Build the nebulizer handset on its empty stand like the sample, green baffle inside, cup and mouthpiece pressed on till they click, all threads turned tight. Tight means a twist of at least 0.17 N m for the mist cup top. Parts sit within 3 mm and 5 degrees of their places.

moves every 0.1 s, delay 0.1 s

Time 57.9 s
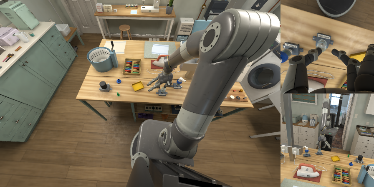C560 R545673371500600500401500485020t500475674i530622659m500518675r470621659e551530305

R448502498500497500500t500498501i500503498m500505503r500503498
R449503497500497501500t500508498i500497503m500488497r500498502
R449503497500497501500t500496502i500501499m500509503r500502498e478503505
R448502497500496500500m500508503
R447502497500496500500t500495502
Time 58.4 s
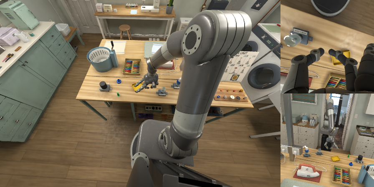C560 R516674369500600500402500479020t500476675i530622660m500520677r470623658e539532307

R448503497500496501500
R449503497500496501500
R449503497500496500500
R448503497500496500500
R449502498500497501500
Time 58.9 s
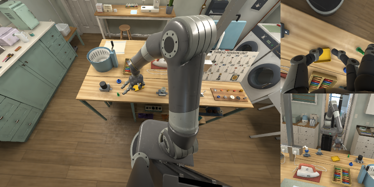C560 R488676368501600500404501472027t500474676i530623659m500524678r470625657e527536312

R449502497500497501500
R449503497500497501500
R449503497501497500500
R453503497501497500500
R459505498
